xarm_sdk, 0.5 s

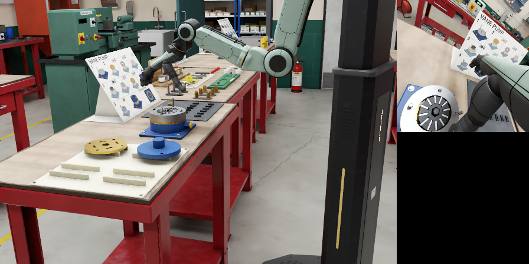R 591 141 146, 0 0 -100, 100 1 0, 115, tips 20 -43 126, 27 155 126, 5 155 127, -16 155 123. Base. Camera -507 1352 490, 58 -76 -30, -80 -60 -2
arm.set_servo_cartesian([591.2, 140.6, 146.1, 179.9, -0.1, 90.4])
arm.set_gripper_position(850)
arm.move_thumb(19.6, -43.4, 126.3)
arm.move_index(27.3, 154.9, 126.5)
arm.move_middle(5.5, 155.3, 127.1)
arm.move_ring(-16.4, 154.9, 123.3)
base.move(0.0, 0.0, 0.0)

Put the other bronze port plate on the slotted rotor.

arm.set_servo_cartesian([585.1, 202.0, 133.3, 179.9, -0.1, 105.3])
arm.move_thumb(19.5, -37.5, 130.3)
arm.move_index(27.2, 150.8, 128.8)
arm.move_middle(5.5, 152.8, 128.9)
arm.move_ring(-16.3, 153.6, 124.8)
